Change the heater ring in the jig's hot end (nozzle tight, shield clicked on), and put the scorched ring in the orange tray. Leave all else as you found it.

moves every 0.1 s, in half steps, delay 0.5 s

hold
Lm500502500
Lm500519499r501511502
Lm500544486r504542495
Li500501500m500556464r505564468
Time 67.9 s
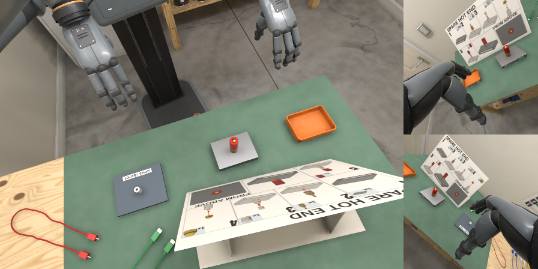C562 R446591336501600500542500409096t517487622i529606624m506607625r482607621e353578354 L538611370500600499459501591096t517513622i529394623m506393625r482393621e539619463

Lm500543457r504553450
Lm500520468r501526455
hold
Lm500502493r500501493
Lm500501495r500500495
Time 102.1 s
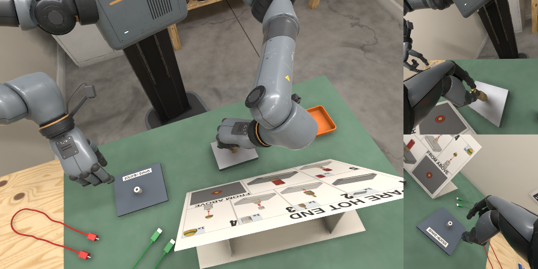C562 R430621293502600495542495409019t517521624i526571625m506544575r487540567e343545355 L509637314495600502596505472000t516466623i524443624m506456572r487460564e542590389

L504500501498406500500
L503500504498410500500m500500497r500499497e523496555
L501500504498412500500e511524543
L501502504500410500500
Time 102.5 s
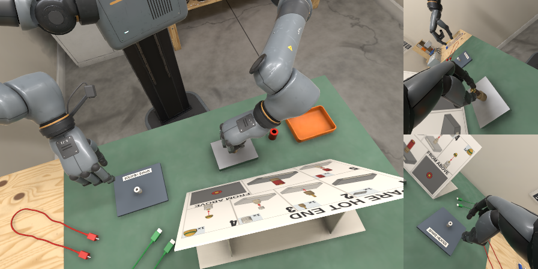C562 R430621293502600495542495409019t517521624i526571625m506544575r487540567e343545355 L510637314496600498592504539000t515465622i524442624m506456569r487460561e556591407

L501502504500406498500m500499498r500499499
L499502504500402498500
L499500504500402498500
L499502504499402496500
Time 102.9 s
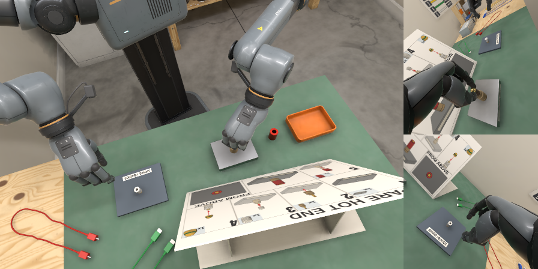C562 R430621293502600495542495409019t517521624i526571625m506544575r487540567e343545355 L510636314498600496540505592000t516465622i524442624m506456565r487459557e561592419

L498502502499404496500e456522430
L496500503500412498500
L498500502502424498500e453512439
L498500502502452498500
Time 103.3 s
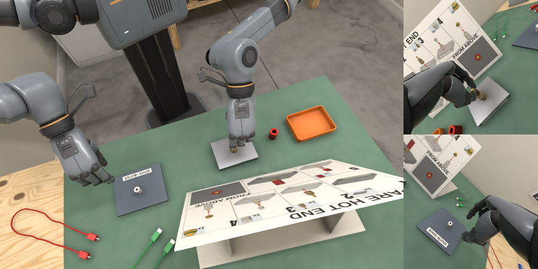C562 R430621293502600495542495409019t517521624i526571625m506544575r487540567e343545355 L510636315500600495478505597000t516465622i524442625m506455564r487458557e558600416

L498500502501480496500
L500500502502496498500t504491497r500499500
hold
Li499512495
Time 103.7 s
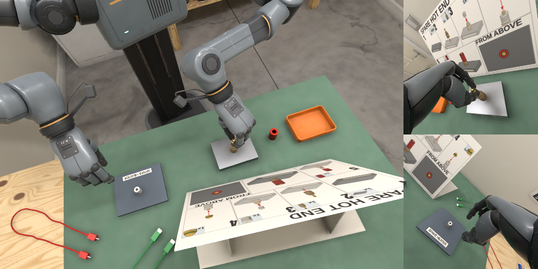C562 R430621293502600495542495409019t517521624i526571625m506544575r487540567e343545355 L510636315503600496423505564000t516465622i524442625m506455564r487458557e549604403

Lt501496499i500505498
L500500502500504500500t499500500i500499500r500501500
L500500502500506500500t499501500
L500502502500508500500t499502500i500499500
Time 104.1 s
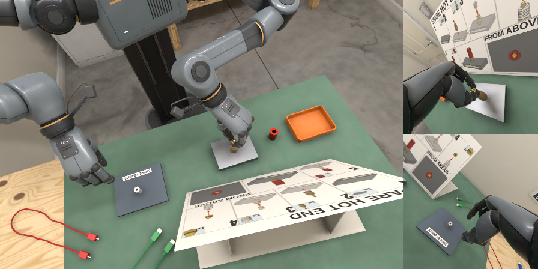C562 R430621293502600495542495409019t517521624i526571625m506544575r487540567e343545355 L510636316504600497418506557000t517465622i524442625m506455564r486457557e547604400

L500502500500520500500t500502500i500498500
L502500500500536500500t500504500i500497500
L502500500500560500500t501505501i501494500m500501505r500501504
L504498497500584502500m500500506r500502506e549472563
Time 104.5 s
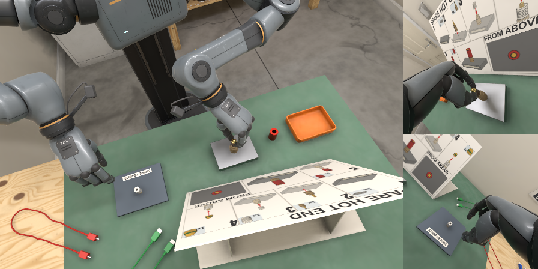C562 R430621293502600495542495409019t517521624i526571625m506544575r487540567e343545355 L510636316504600497420506559002t516466623i525440625m506455564r486458557e547604401

L504498497500598502500t500503501m500500506r500502507
L502498498498602502500t500502500m500500506r500500506
L502498498498600502500m500500505r500500504
L501498496498594502500
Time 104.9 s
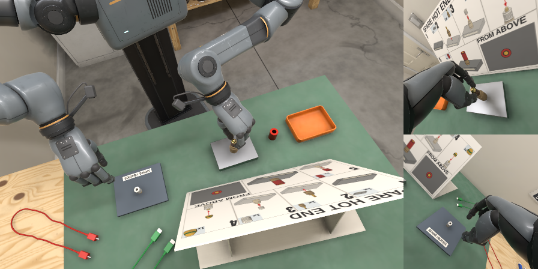C562 R430621293502600495542495409019t517521624i526571625m506544575r487540567e343545355 L510637315504600496439506579007t516470623i525437625m506456564r487458557e552603407

L501498496501592504500m500500502
L501498496501590504500r500500501
L501494494498588502500
L497496496498592502500
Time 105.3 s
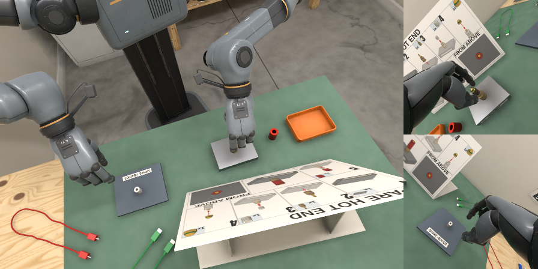C562 R430621293502600495542495409019t517521624i526571625m506544575r487540567e343545355 L510637315501600495509505599012t516473623i525434625m506456573r487460565e560595419

L495498497500598502500
L493500497502600502500
L494498499502602502500
L494498499500604502500
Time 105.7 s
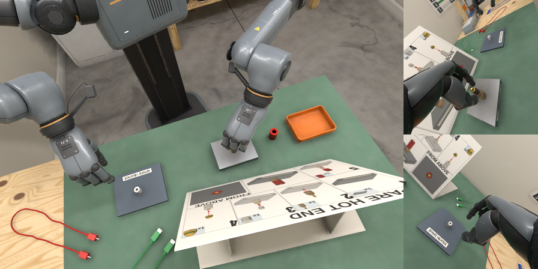C562 R430621293502600495542495409019t517521624i526571625m506544575r487540567e343545355 L511637314497600496569505573012t516473623i525434625m506456574r487460566e561589416

L494498499500600502500e419478406
L494496501502586500500
L496496503502566500500
L498498502502536500500
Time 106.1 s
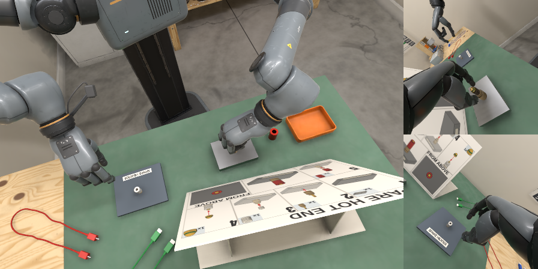C562 R430621293502600495542495409019t517521624i526571625m506544575r487540567e343545355 L510637314495600499600505508012t516473623i525434625m506456574r487460567e551591399

L500498502502514498500
hold
hold
L500500500500498500500t501497500i500503500
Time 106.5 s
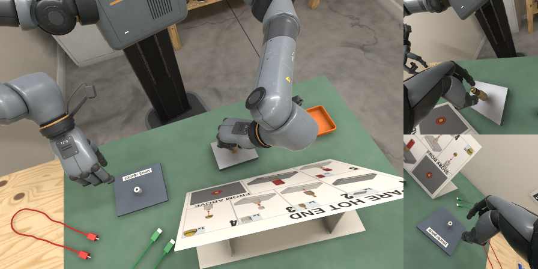C562 R430621293502600495542495409019t517521624i526571625m506544575r487540567e343545355 L509637314494600502585506447012t516473623i525434625m506456574r487460567e536587384

L500500500500496500500t500496500i499504500
L502500502500496500500i499505500
L502500502500496500500t500497500i500505500
L502500500500496500500t500497500i499505500
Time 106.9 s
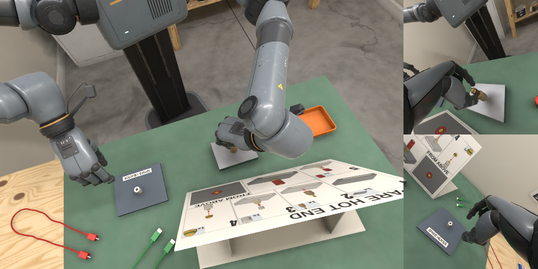C562 R430621293502600495542495409019t517521624i526571625m506544575r487540567e343545355 L509636314495600503581506442012t516473623i525434625m506456574r487460567e534587382

L500498500500496500500t500497500i499505500
L500498500500494500500t500497500i500501500
L500500500500492500500t500497500
L500500500500490500500t500499500i499504499
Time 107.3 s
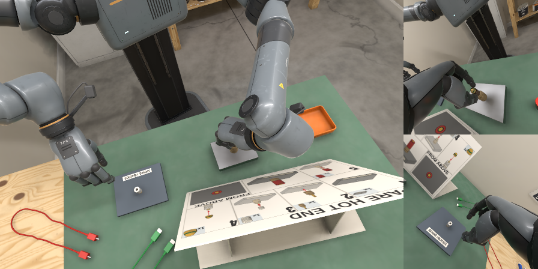C562 R430621293502600495542495409019t517521624i526571625m506544575r487540567e343545355 L509636314495600503583506445005t517469623i525439625m506456574r487460567e535587383

L500500500500484500500t500496499i499509498m500500499r500500498
L500500500500466500500t501495498i499509497m500500497r500500497
L502502500500446500500t501494498i499509497e550506546
L504502499500426500500t501492498i499509497m500500497r500500497
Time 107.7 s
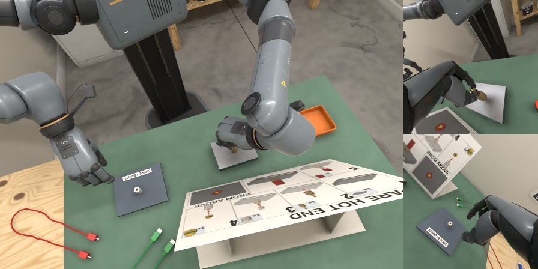C562 R430621293502600495542495409019t517521624i526571625m506544575r487540567e343545355 L509636314495600503585506448002t517467623i525440625m506456574r487460567e536588384

L504502499500410500500t501491498i499510497m500500497r500500497
L504500501500404500500t502490497i499512495m500500497
L504500501500402500500t503489497i499514495m500500497r500500497
L504500501498404500500t503488496i499515494m500500497e548484581
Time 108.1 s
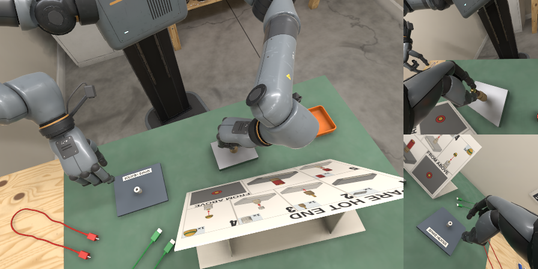C562 R430621293502600495542495409019t517521624i526571625m506544575r487540567e343545355 L509636314495600502596505471001t516466623i524442625m506456572r487460564e543589390

L504500501498408500500i499516494m500500497r500500497
L504502501500408500500t503487496m500500497r500499497e523494551
L504502501498410500500m500500497
L503502504498410498500
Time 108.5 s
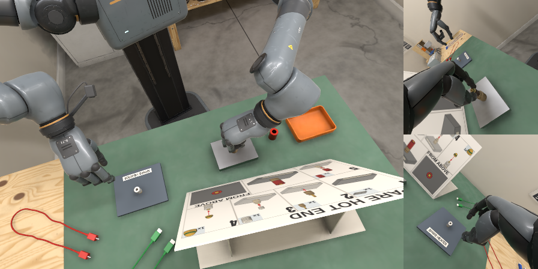C562 R430621293502600495542495409019t517521624i526571625m506544575r487540567e343545355 L510636314496600499592504539000t516465623i524443625m506456569r487460561e556590407

L503502504500406498500m500499498r500499499
L503502504500402498500
L501502504500402498500
L500502502500404498500t504489496i499515494r500499500
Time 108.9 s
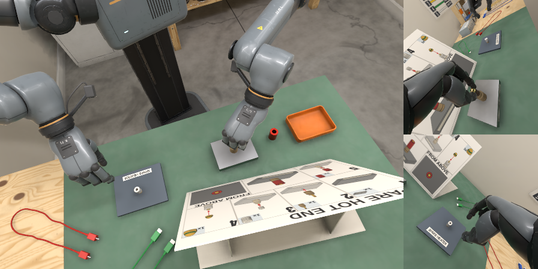C562 R430621293502600495542495409019t517521624i526571625m506544575r487540567e343545355 L510636314497600496547505588000t516465623i524443625m506456565r487459557e562589419

L500502502500404498500
L499502504502412498500
L499502504502426498500
L499502504502452498500
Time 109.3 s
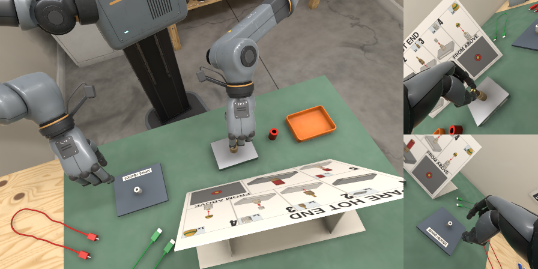C562 R430621293502600495542495409019t517521624i526571625m506544575r487540567e343545355 L510636315501600495478505597000t515465623i524443625m506455563r487458557e559596415

L499502504502480498500t503487496
hold
hold
L500500502500500500500
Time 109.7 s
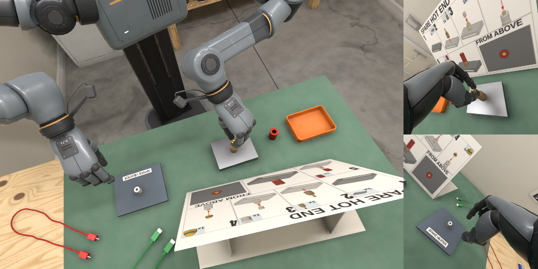C562 R430621293502600495542495409019t517521624i526571625m506544575r487540567e343545355 L510636315503600496424505564000t516466623i524443625m506455563r486457557e549602402

hold
L500500502
hold
hold
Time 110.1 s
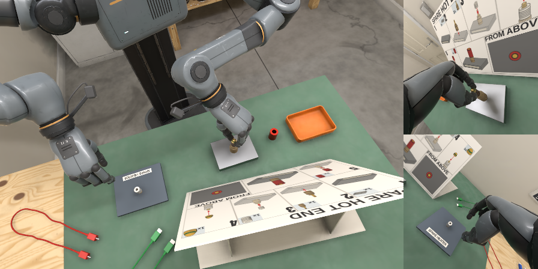C562 R430621293502600495542495409019t517521624i526571625m506544575r487540567e343545355 L510636315505600496418506557000t516465623i524443625m506455563r486457557e547603400

L500500502500500500500
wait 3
L500500502502506500500t502492498i499509497
L500502502502508500500t500499500i500502500
L501502504502510502500t500501500i500499500
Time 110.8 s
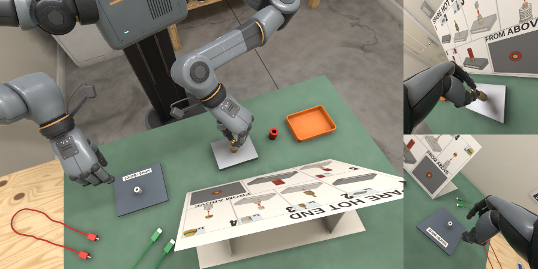C562 R430621293502600495542495409019t517521624i526571625m506544575r487540567e343545355 L510636315505600496417506556000t516465623i524443625m506455563r486457557e547603400

L500502502502514502500t500501500i500499500
L500502502500526500500t500502500i500499499
L502502500500544500500t500503500i500498500
L502500500500570502500t500507500i501492499m500501503r500501503
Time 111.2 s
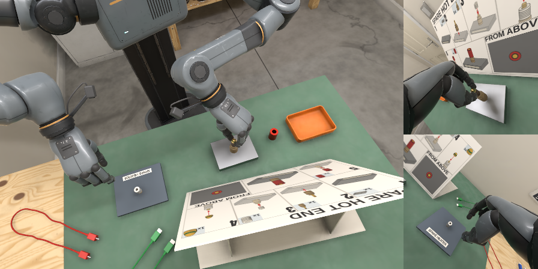C562 R430621293502600495542495409019t517521624i526571625m506544575r487540567e343545355 L510636315505600496418506557001t516466623i524442626m506455563r486457557e547603400

L502500500500592502500i501491499m500502507r500501505e550472571
L502498498500600502500t501504500i501495499m500501508r500501505
L502498498498602502500i500499500m500501507r500501505
L501498496499598504500m500500505r500501505
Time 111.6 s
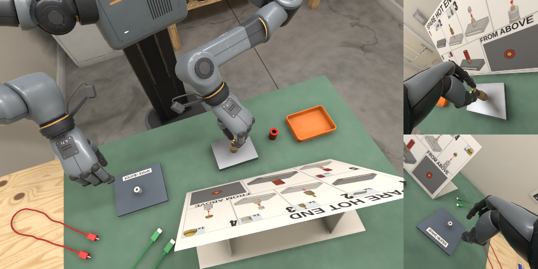C562 R430621293502600495542495409019t517521624i526571625m506544575r487540567e343545355 L510636315505600496431506572004t516468623i525440625m506455563r486457557e551602404

L501498496499596504500r500501504
L501494496498592502500m500499502r500501503
L501494496498590502500
L501496494498590502500
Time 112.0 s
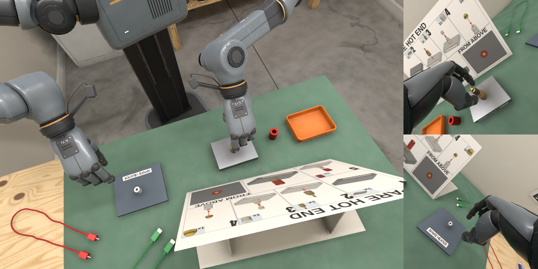C562 R430621293502600495542495409019t517521624i526571625m506544575r487540567e343545355 L510637315501600495495505600012t517473623i525433625m506457571r487459562e560596418

L497496494499594504500
L495496497501600504500
L495496497500602502500
L495498497500602502500
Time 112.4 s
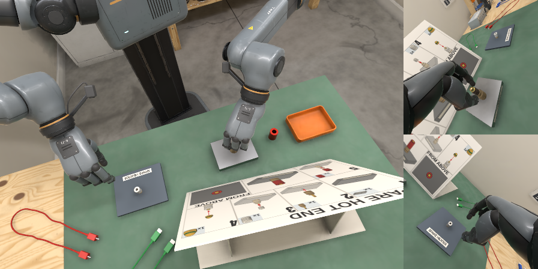C562 R430621293502600495542495409019t517521624i526571625m506544575r487540567e343545355 L511637315498600496560504580012t517474623i525434625m506456574r487460566e561589418

L494496499500602502500
L494496499500596502500e420474412
L496496499500582500500
L496496501500558500500
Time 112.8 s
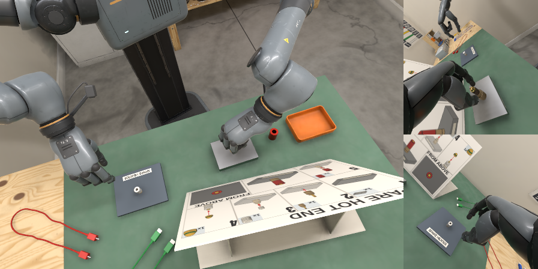C562 R430621293502600495542495409019t517521624i526571625m506544575r487540567e343545355 L511637314495600499598505520012t517474623i525434625m506456574r487460567e554591403

L498498500500530500500
L500498500
hold
hold
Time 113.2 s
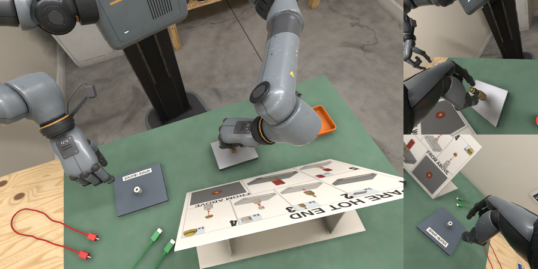C562 R430621293502600495542495409019t517521624i526571625m506544575r487540567e343545355 L510636314495600502588506454012t517474623i525434625m506456574r487460567e538587385

L498500500500498500500t500496500i500504500
L496500499500496500500
L498500500500496500500i500505500
L500500500500496500500t500497500i500505500
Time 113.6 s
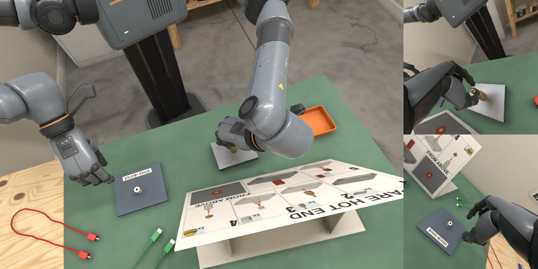C562 R430621293502600495542495409019t517521624i526571625m506544575r487540567e343545355 L509636314495600503582506442012t517474623i525434625m506456575r487460567e534586382

L502500500500496500500i500505500
L500500500500496500500t500497500i500505500
L500500500500494500500t500497501i500501500
L500500500500492500500
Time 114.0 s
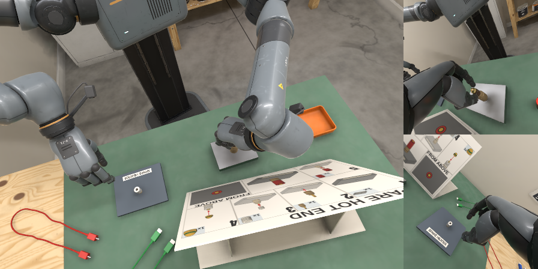C562 R430621293502600495542495409019t517521624i526571625m506544575r487540567e343545355 L509636314495600503583506444007t517470623i525437625m506456574r487460567e535587383

L500500500500490500500t500499500i500504499
L500500500500484500500t500495498i499510497m500500499r500500498
L502500500500466500500t501494498m500500497r500500497
L502500500500446500500t501495498i500508497
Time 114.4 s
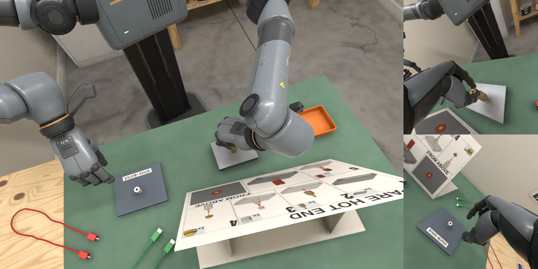C562 R430621293502600495542495409019t517521624i526571625m506544575r487540567e343545355 L509636314495600503585506447003t517468623i525441625m506456574r487460567e536587383

L504500501500426500500t501494498i499508497m500500497r500500497e566510566
L506502501500410500500t501492498i499509497m500500497r500500497
L506500501500404500500t502491497i499510496m500500497
L504498501500404500500t502490497i499512495m500500497r500500497
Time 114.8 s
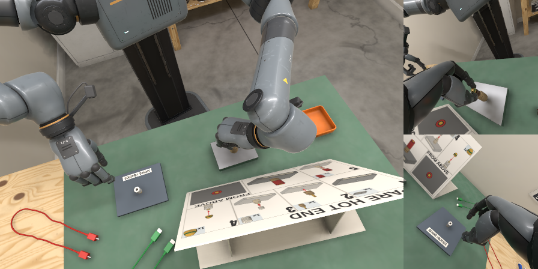C562 R430621293502600495542495409019t517521624i526571625m506544575r487540567e343545355 L509636314495600502592505461001t516467623i524443625m506456573r487460565e540588387

L504500501498404500500t503489497i499514495m500500497e548482581
L505500503498406500500t503489496i499514494m500500497r500500497
L505500505498408500500m500500497r500499498e526488556
L503500504498410500500m500500497r500499498e513514538
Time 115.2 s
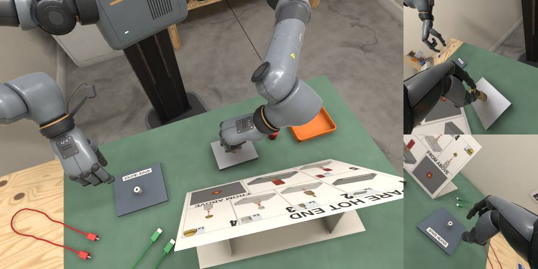C562 R430621293502600495542495409019t517521624i526571625m506544575r487540567e343545355 L510636314495600499598505522000t516466623i524442625m506456570r487460562e553590402

L501500504500410500500
L501500504500406498500
L501500504498404498500t503489497m500499499r500499499
L499500504498402498500
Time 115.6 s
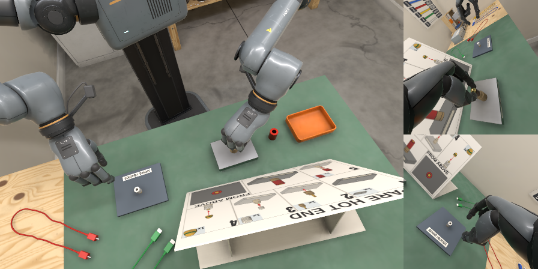C562 R430621293502600495542495409019t517521624i526571625m506544575r487540567e343545355 L510636314497600496561505579000t516465622i524443625m506456566r487460558e561587417

L499500504500400498500
L499500504499402496500
L499500504501412496500e451520429
L497500505502424498500
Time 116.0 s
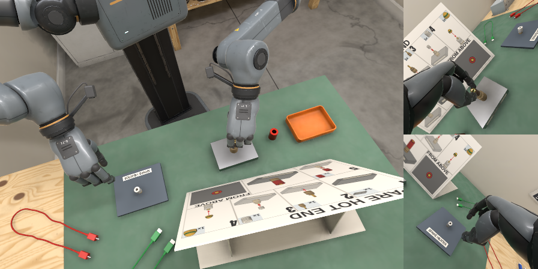C562 R430621293502600495542495409019t517521624i526571625m506544575r487540567e343545355 L510636315500600495497505600000t516465622i524443625m506456564r487459557e560593418

L499500504502452498500
L499500504502480498500
hold
hold
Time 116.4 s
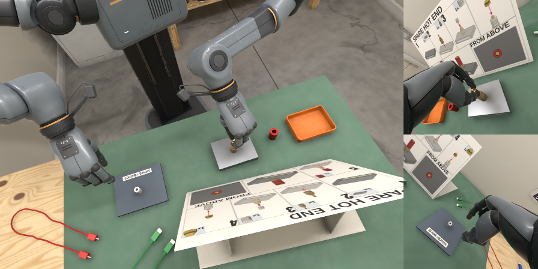C562 R430621293502600495542495409019t517521624i526571625m506544575r487540567e343545355 L510636315503600496433505574000t516465623i524443624m506455563r487458557e552600405

L500498502500500500500
hold
hold
hold
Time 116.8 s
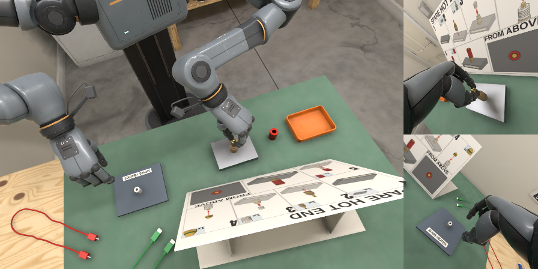C562 R430621293502600495542495409019t517521624i526571625m506544575r487540567e343545355 L510636316504600497418505557000t516465623i524443625m506455563r487458557e548602400

hold
hold
Lt504489497r500499500
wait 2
L498500502500502500500t502493498i499509497
L498502502500504498500t500499500i500502500
L498500502500508498500t499501500i500499500r500501500
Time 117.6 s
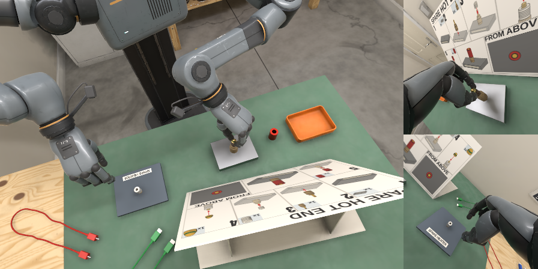C562 R430621293502600495542495409019t517521624i526571625m506544575r487540567e343545355 L510636315504600497418505557000t516465623i524443624m506455563r487458557e548602400

L500500502502512500500t499502500i500499500
L500502500502524500500t499502500i500499499
L500500500500542500500t500503500i500498500
L502500500498568502500t500505500i500494499m500501503r500501503
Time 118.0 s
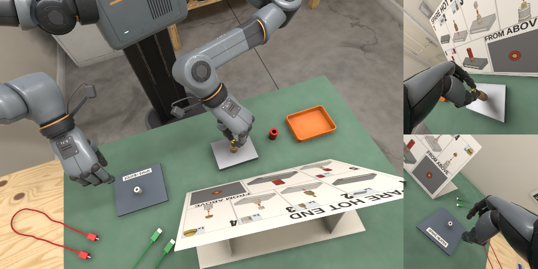C562 R430621293502600495542495409019t517521624i526571625m506544575r487540567e343545355 L510636316504600496419505558001t517466623i524442625m506455563r486457557e548602400

L504498499500590502500i501493499m500501507r500501505e550472571
L504498497500600502500t500504500i500495500m500502507r500500506
L501498496498602502500m500501507r500501506
L501498496498598502500i500500501m500500505r500501505e525458538
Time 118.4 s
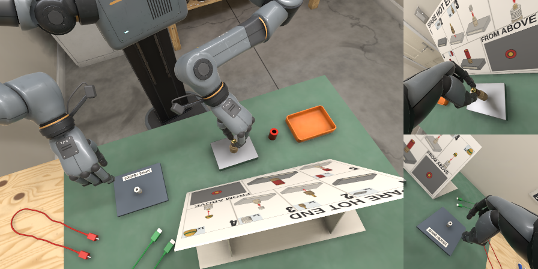C562 R430621293502600495542495409019t517521624i526571625m506544575r487540567e343545355 L510636315505600497428506569004t516468623i525440625m506455563r487458557e551601404

L501496496498596502500e517444515
L501496496501592504500m500499502r500500502
L503496495501586504500
L501496496500586502500m500500501
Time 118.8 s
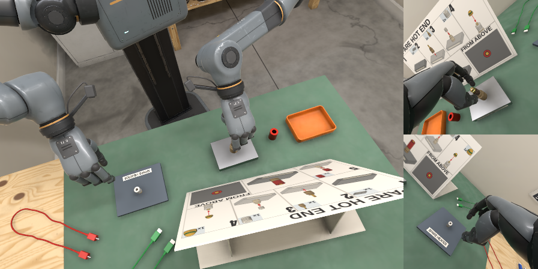C562 R430621293502600495542495409019t517521624i526571625m506544575r487540567e343545355 L510637315502600496487504599011t516473623i525433624m506457570r487459562e560595417

L497498496498590502500
L495498497501596504500
L493498497501600504500
L493498497500602502500
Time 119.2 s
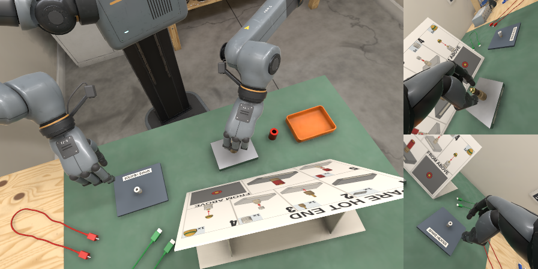C562 R430621293502600495542495409019t517521624i526571625m506544575r487540567e343545355 L510636314498600496554504584012t516473623i525433625m506456574r487460566e562586417

L494498499502602500500e425484405
L494498501502596500500
L496496501502582500500e423476426
L496496503502562500500
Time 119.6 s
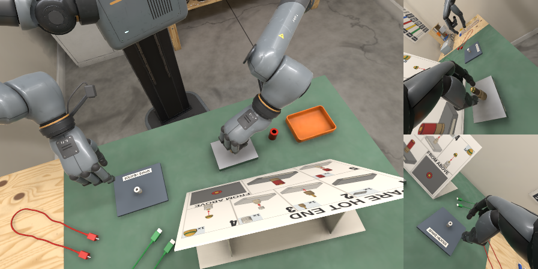C562 R430621293502600495542495409019t517521624i526571625m506544575r487540567e343545355 L510636314495600498595505531012t516473623i525434625m506456575r487460567e554589403

L498496502502532500500
hold
hold
hold
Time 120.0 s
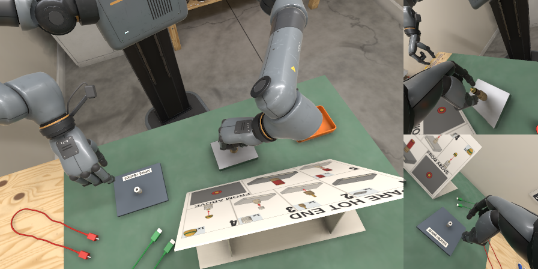C562 R430621293502600495542495409019t517521624i526571625m506544575r487540567e343545355 L509637314494600501592506460012t516473623i525434625m506456575r487460567e538586385

L500500500500498498500t501497501i500505500
L500500500500496498500t501496501
L500500502500496500500i499506500
L500500502500496500500t500495500i499506500
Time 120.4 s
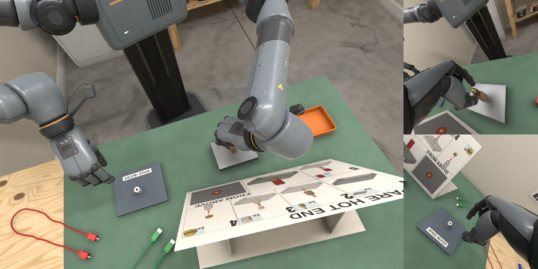C562 R430621293502600495542495409019t517521624i526571625m506544575r487540567e343545355 L509636314495600503581506442012t516473623i525434625m506456575r487460567e534585382

L500500500500496500500t500494500i500506500
L500500500500496500500t500494500
L500500500500496500500t500495499i499505498
L500500500500494500500t501491497i499510496m500500497r500500497
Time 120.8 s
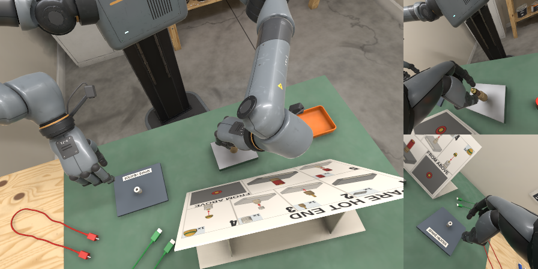C562 R430621293502600495542495409019t517521624i526571625m506544575r487540567e343545355 L509636314496600503583505444007t517471624i525438625m506456575r487460567e535585382

L500500500500488500500
L500500500500482500500t502492497i500508497m500500497r500500497
L502500500500466500500t502489496i499511495m500500497r500500497
L502500500500446500500t503487496i499513495m500500497r500500497
